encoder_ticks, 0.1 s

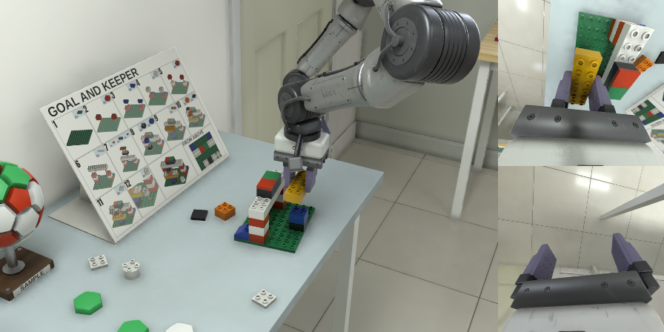R joints -48 1 3 86 25 -66 1, -101 -195 684, -37 36 -85, 37 90 22, 94. L joints -17 69 -57 130 16 -61 128, 108 320 868, 0 0 -100, 84 -54 0, 31. Torso joints 522. Base. Camera 393 1302 1492, -16 -85 -50, -98 19 -1
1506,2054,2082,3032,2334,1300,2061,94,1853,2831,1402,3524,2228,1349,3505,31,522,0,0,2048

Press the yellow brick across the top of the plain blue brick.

1506,2054,2082,3031,2334,1300,2061,94,1852,2792,1401,3463,2222,1372,3501,1,522,0,0,2048
